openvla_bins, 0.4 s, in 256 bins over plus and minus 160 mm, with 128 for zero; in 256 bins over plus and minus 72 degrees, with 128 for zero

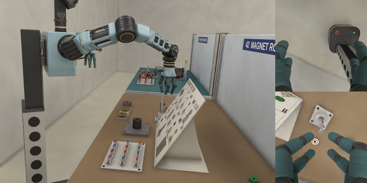R 160 -2 1314, -5 97 23, -39 -23 89, 24, tips 19 -20 131, 19 20 131, -19 20 131, -19 -20 131. L -355 -200 1789, -5 97 23, 43 23 -87, 112, tips 19 66 131, 19 -66 131, -19 -66 131, -19 66 131. Base. Camera 1314, 5 -97 -23

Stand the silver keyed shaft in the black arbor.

126 137 130 128 128 128 56 128 128 128 128 128 128 128 128 128 128 128 128 128 128 128 128 128 128 255 128 128 128 128 128 128 128 128 128 128 128 128 128 128 128
